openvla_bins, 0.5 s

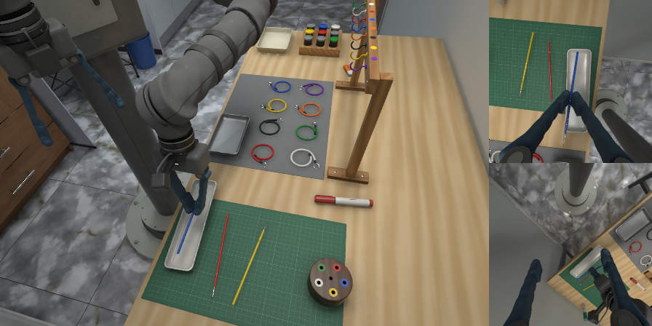R -299 -83 525, 7 63 78, 75 -55 38, 124. L -109 95 620, 7 78 63, -94 -15 29, 3. Camera 614, -7 -63 -78

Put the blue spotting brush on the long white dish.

128 128 128 128 128 128 255 120 135 142 118 109 122 0
